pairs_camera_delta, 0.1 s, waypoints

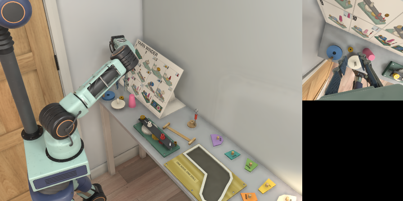R -169 -80 1789, 0 78 62, 96 17 -21, 42. Base. Camera 1176, 0 -77 -63

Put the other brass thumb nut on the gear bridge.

position x=-4 y=+24 z=+30 rotation rx=+0.6 ry=-4.6 rz=-3.7 | base forward=+0 left=+0 turn_left=+0.0
